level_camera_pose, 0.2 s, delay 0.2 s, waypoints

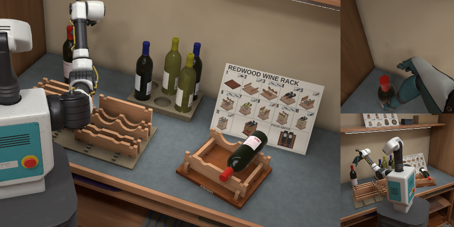R -312 950 1814, -54 83 17, 23 -4 97, 96, tips 15 -11 123, 21 101 126, 4 105 125, -12 106 121, -27 100 104. Base. Camera 1262, 6 61 79, 100 -10 0
R422737704446583517523496597096t500500500i500500500m500500500r500500500l500500500 B500500500

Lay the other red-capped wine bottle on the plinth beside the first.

R430754703424562519522497598096i500505498r500499500l499503498
